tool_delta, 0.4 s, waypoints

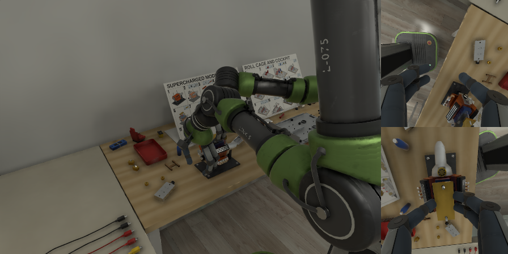R 73 495 796, 3 100 -3, 53 -5 -85, 27, tips 0 -22 145, 12 22 146, -12 22 146. L 10 469 594, 0 100 0, -76 0 65, 51, tips 0 35 145, 12 -33 147, -12 -34 147. Base. Camera 1421, -1 50 87, 100 3 0

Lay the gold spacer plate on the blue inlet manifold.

R500499509500500500485t500527488i500474489m500474489 L500500500501500500499t500500500i500500500m500500500 B500500500
